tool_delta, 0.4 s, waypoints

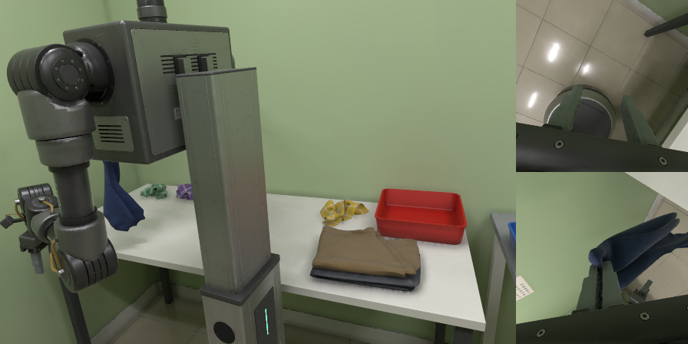R -540 209 1227, -80 58 -18, 56 82 13, 4. L -646 504 897, -18 98 10, 15 -8 99, 50. Base. Camera 636, -2 30 95, 100 8 0

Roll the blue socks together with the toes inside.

R500500499500500500498 L499501500 B499500387
